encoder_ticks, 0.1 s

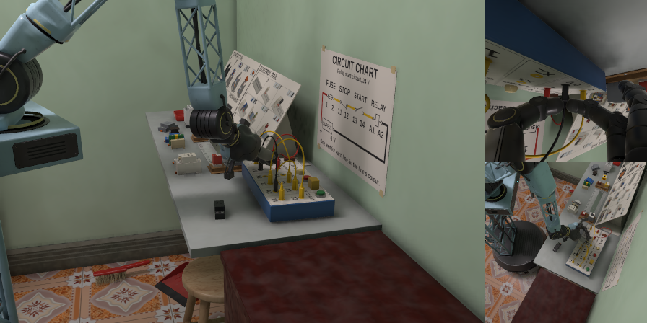R joints 31 43 -2 131 -55 -51 -84, 661 -178 78, 77 25 -59, -32 95 -1, 3, tips 0 -16 159, 30 95 176, 0 10 161, -30 95 176. Torso joints 566. Camera -226 -1225 565, 58 74 -34, 79 -62 0
2398,2533,2027,3542,1427,1465,1094,3,0,-16,159,30,95,176,0,10,161,-30,95,176,566

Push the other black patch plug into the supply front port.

2397,2543,2026,3537,1429,1467,1091,0,0,-1,150,30,95,175,0,-14,145,-30,95,176,565
